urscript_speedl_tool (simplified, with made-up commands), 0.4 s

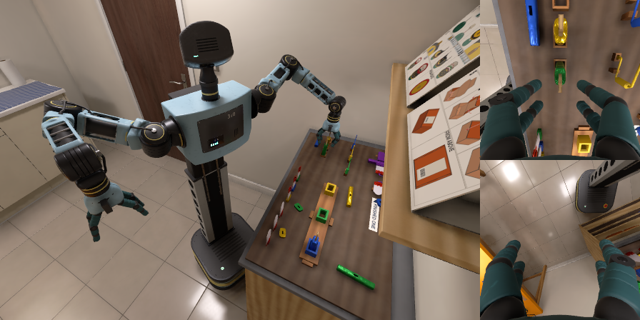R -361 528 357, 0 100 0, 80 0 60, 112, tips 19 -66 131, 19 66 131, -19 66 131, -19 -66 131. L 454 740 978, 0 100 0, 88 0 -47, 51, tips 19 32 131, 19 -35 132, -19 -35 131, -19 35 131. Base. Camera 1725, -2 66 75, 100 3 0

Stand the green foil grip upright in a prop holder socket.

right: speedl(in_tool([0.000, 0.000, 0.000, 0.00, 0.00, 0.00]), a=5)
right: rq_move(0)
right: set_thumb([0.000, 0.000, 0.000])
right: set_index([0.000, 0.000, 0.000])
right: set_middle([0.000, 0.000, 0.000])
right: set_ring([0.000, 0.000, 0.000])
left: speedl(in_tool([0.002, 0.000, 0.079, 0.02, 0.02, 0.00]), a=5)
left: rq_move(216)
left: set_thumb([0.000, -0.020, 0.000])
left: set_index([0.000, 0.036, 0.000])
left: set_middle([0.000, 0.036, 0.000])
left: set_ring([0.000, -0.036, 0.000])
set_base([0.000, 0.000, 0.000])
